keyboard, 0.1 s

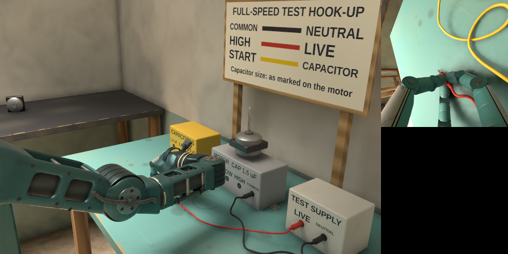R -105 481 916, -52 69 50, 50 72 -48, 5, tips 0 -6 148, 11 6 152, -12 7 151. Base. Camera 1341, 0 32 95, 100 0 0

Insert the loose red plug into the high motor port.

> r8 s1 x5
